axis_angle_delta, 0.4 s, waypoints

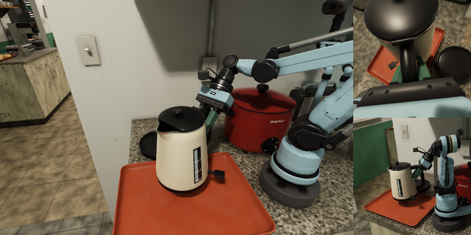R 261 104 182, 12 63 -77, 99 -17 1, 28. Camera 56 517 478, 50 -71 -49, -82 -57 -1

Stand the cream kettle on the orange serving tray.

position: -1.6 1.4 -4.3; rotation: 0.34 -0.13 0.93 4.3; gripper: 0.0
